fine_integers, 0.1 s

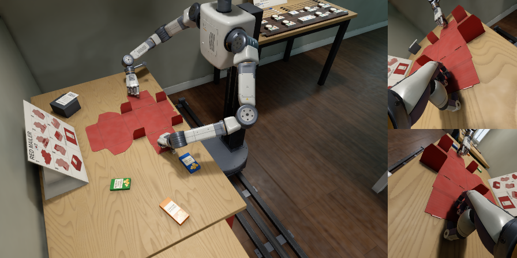R 508 -262 -1, 2 12 -99, 18 98 12, 28, tips 16 17 107, 16 76 107, 6 44 75, -10 40 66, -22 39 60. L 512 256 -1, 2 -12 -99, -17 98 -12, 28, tips 16 -17 106, 16 -76 107, 6 -44 74, -10 -40 66, -22 -39 60. Base. Camera 803 1122 1041, -32 -63 -71, -88 47 -1
50761,-26224,-52,2880,31145,1883,2753,1594,1724,10655,1617,7593,10730,621,4361,7457,-1000,4024,6605,-2169,3920,5958,51197,25582,-61,-2662,31132,-1891,2771,1565,-1722,10644,1614,-7614,10730,621,-4373,7392,-1001,-4034,6601,-2156,-3929,5953,0,0,0

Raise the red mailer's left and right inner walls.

50823,-25554,-151,2876,31148,1903,2768,1603,1718,10660,1582,7598,10730,622,4362,7466,-1004,4024,6613,-2147,3922,5964,51195,24861,-160,-2658,31144,-1922,2819,1586,-1715,10650,1581,-7620,10730,623,-4374,7401,-1003,-4038,6608,-2133,-3929,5959,0,-23,1
